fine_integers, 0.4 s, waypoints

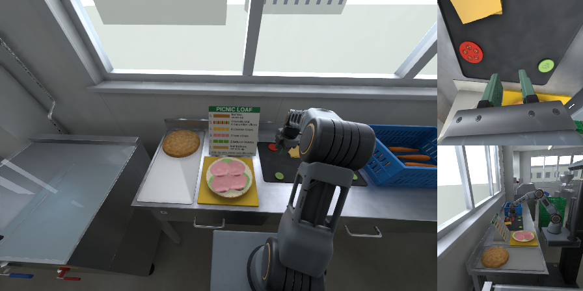R 537 -127 102, 2 1 -100, -95 -30 -2, 34. Base. Camera 20 170 648, 70 3 -72, 4 -100 0
53671,-12655,10154,-25115,18499,-127,3353,0,0,0

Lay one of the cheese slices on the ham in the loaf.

59479,-27400,10097,-25964,17339,-274,3353,4,3,0
